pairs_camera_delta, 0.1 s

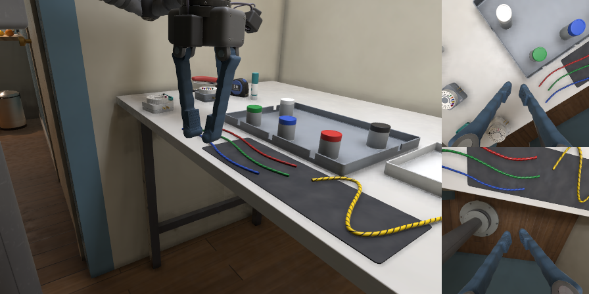R -27 -25 433, -5 95 31, 81 22 -55, 19. L 9 -191 812, 7 93 36, -21 37 -91, 19. Camera 1042, 2 -93 -38

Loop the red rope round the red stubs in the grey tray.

R: position x=+40 y=+3 z=+30 rotation rx=-1.1 ry=-20.3 rz=-8.5 | L: position x=-7 y=+25 z=-18 rotation rx=-1.0 ry=+7.4 rz=+0.4
